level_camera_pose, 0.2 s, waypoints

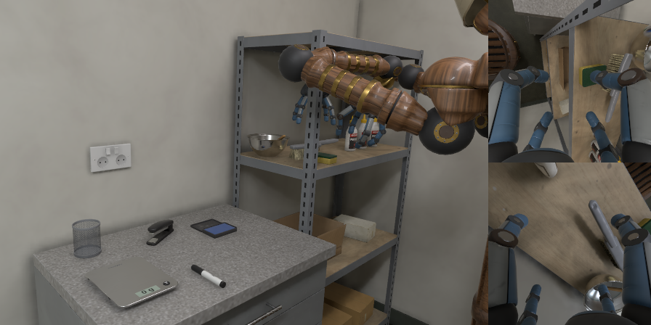R 331 166 1803, 0 100 0, -72 0 -70, 195, tips 0 -110 179, 109 0 179, 0 109 179, -109 0 179. L 436 196 1467, -28 92 27, -96 -28 -3, 111, tips 0 65 179, 65 0 179, 0 -65 179, -65 0 179. Camera 1417, 1 21 98, 100 -3 0
R583541701500600500428500430195t500500500i500500500m500500500r500500500 L609549617472592527404472497111t500500500i500500500m500500500r500500500

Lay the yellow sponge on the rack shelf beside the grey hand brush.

R582542701500600500428500430195 L610549616474593526404473497111r500500501
